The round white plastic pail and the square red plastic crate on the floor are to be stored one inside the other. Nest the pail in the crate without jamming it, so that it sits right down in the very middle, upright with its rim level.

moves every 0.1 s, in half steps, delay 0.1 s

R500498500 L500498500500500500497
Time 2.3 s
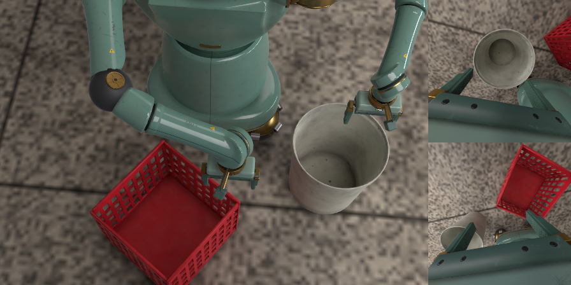C564 R510829380501600500400501509110e445748402 L607840430500600501400500509110e625767498

L504504508500498500500
L513514517499494502495
L523528531499488504500
L535538541499482504492
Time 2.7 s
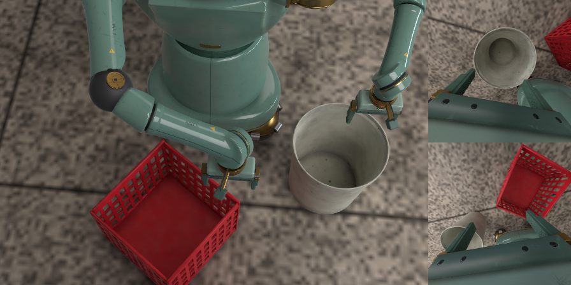C564 R510829380501600500400501509110e445748402 L609842432499600501400499506102e624767500

L541548549499476504500
L545558555498472506492
L546564557496470507500e451530547
L544568557496470505491e452534537
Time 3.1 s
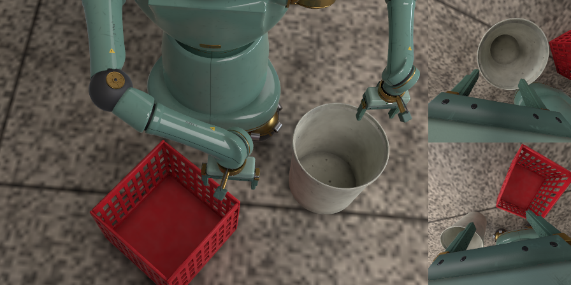C564 R510829380501600500400501509110e445748402 L618854443494600499401494488086e616771509

L541570554498468506500e458534526
R499500502 L539572549497468508491e467534512
L536572544497468508500e470538503
L534572539498466506494
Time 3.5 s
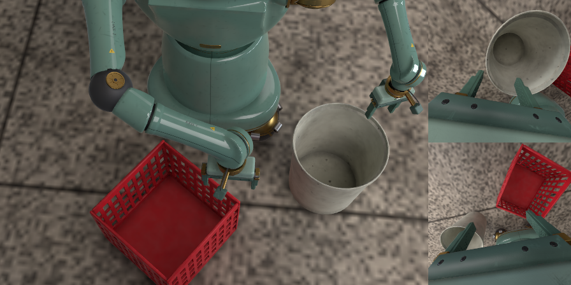C564 R510829380501600500400501509110e445748402 L626869453489599495407488465068e608778515

L525564532498470506500
L518556523499474504500
L512540515499482502500
L508524509499488502500
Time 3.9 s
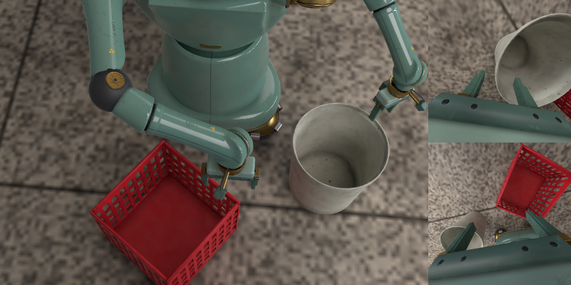C564 R510829380501600500400501509110e445748402 L631882459486599491417484447062e603786513

L505512504
L501504503498498499500
hold
hold
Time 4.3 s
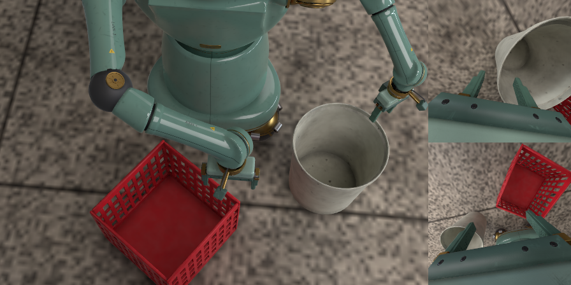C564 R510829380501600500400501509110e445748402 L632885460486598490419483444062e602788512

L501502498
L495522496
L492544493
L488568492
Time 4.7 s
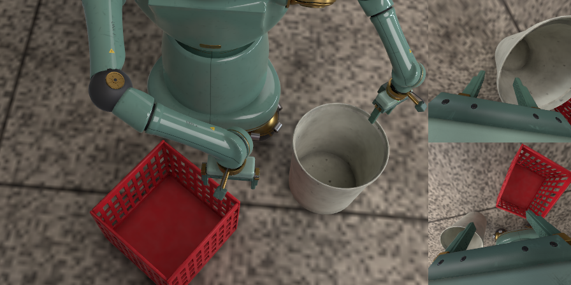C564 R510829380501600500400501509110e445748402 L631888460486598490419483444062e602789511

L489582490
L488580492
L490566492501500498480
L493548496
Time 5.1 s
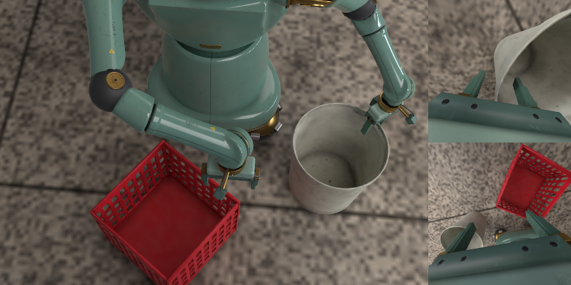C564 R510829380501600500400501509110e445748402 L629902458485598490419482444062e598799501

L497530497
L498512499
hold
hold
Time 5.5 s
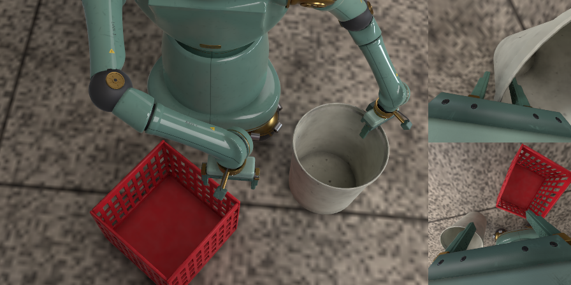C564 R510829380501600500400501509110e445748402 L628910457486599490419483444042e597803495

L500498500500500500460
L500500500500500500460
L500500500500500500462
hold
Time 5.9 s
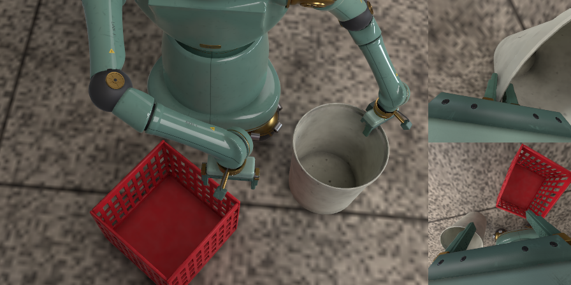C564 R510829380501600500400501509110e445748402 L628909457486599490419483444012e597803495

L500496500
L500484500
L502464501e501484528
L502432501e506468551
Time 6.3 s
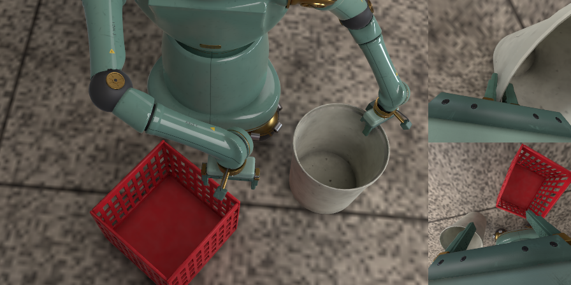C564 R510829380501600500400501509110e445749402 L627908457486599491418483445010e597802496

L501408498
L498398499
L497398495
L497420497494500506500
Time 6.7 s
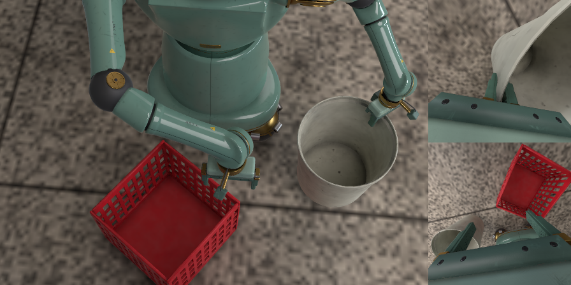C564 R510829380501600500400501509110e445748402 L628890458489599493419487444011e599794508

L497450497
L498476499
hold
hold
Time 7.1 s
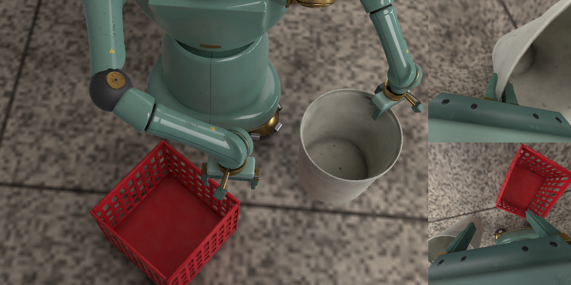C564 R510829380501600500400501509110e445748402 L628882457489599492419486444010e602787513

hold
R473500510498498499500 L491480489
R445504520498496499500 L483464475
R418506530498492499500 L471444459494504506500
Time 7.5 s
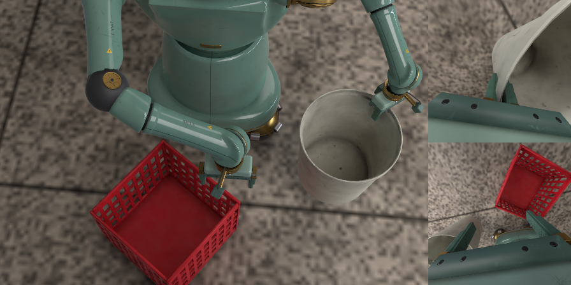C564 R507829381501600499400501508110e443748402 L627880456489599493419486444011e602786513

R403510538497490501500 L464436448494506506500e511484504
R396508539496490501500 L457424439492506506500e515484499
R394510541496492499500 L451418433492506506500e524480491
R394508539498492499500 L447416432492508506500e532474487
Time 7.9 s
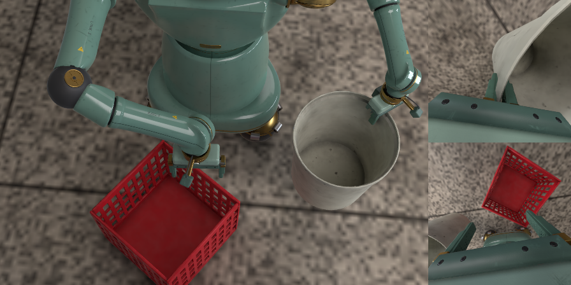C564 R487831388501600496400501501110e424745402 L620867445488599493417486446010e606783513

R392510540497490501500 L445418431492508506500
R394510539497490501500 L440420432491508508500
R394510541497490501500 L437422431491510508500
R394508539497490501500 L432428431493510508500
